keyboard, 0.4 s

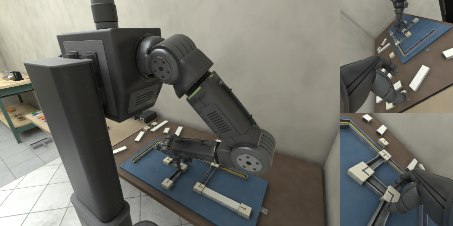R 30 557 628, -1 100 1, 58 0 82, 34, tips 13 14 105, 20 60 105, 6 60 105, -8 35 47, -18 35 43. L -247 441 984, 0 100 0, -85 0 53, 50, tips 13 -8 105, 20 -71 105, 5 -70 105, -9 -34 56, -18 -33 50. Base. Camera 580, -2 42 91, 100 5 0

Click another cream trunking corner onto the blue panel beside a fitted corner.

R> r10 s1 z12 thumb 0 -7 0 index 0 8 0 middle 0 9 0 ring 0 -1 2 little 0 -1 1
